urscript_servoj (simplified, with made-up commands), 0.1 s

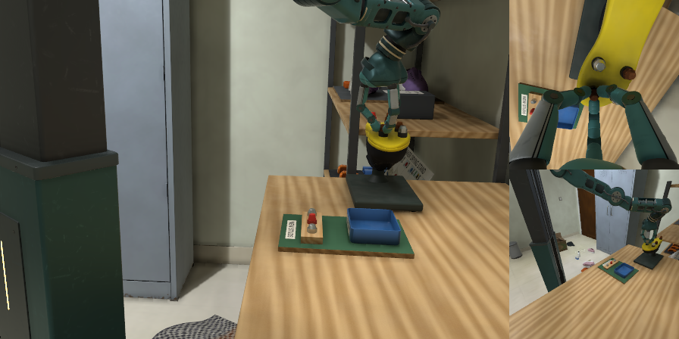R joints 17 58 28 30 -106 48, 619 -105 1007, 12 -2 -99, 43 -90 7, 11, tips 0 -14 152, 12 7 153, -12 7 152. Torso joints 814. Base. Camera -434 -690 1207, 71 66 -25, 68 -73 1
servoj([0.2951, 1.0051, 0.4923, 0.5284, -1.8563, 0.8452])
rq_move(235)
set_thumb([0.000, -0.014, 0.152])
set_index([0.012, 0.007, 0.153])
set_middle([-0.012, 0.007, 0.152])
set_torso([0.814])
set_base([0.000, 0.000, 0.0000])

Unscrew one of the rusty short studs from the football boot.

servoj([0.2950, 0.9901, 0.5269, 0.5304, -1.8701, 0.8616])
rq_move(255)
set_thumb([0.000, -0.009, 0.150])
set_index([0.005, 0.002, 0.149])
set_middle([-0.007, 0.003, 0.149])
set_base([0.000, 0.000, -0.0001])
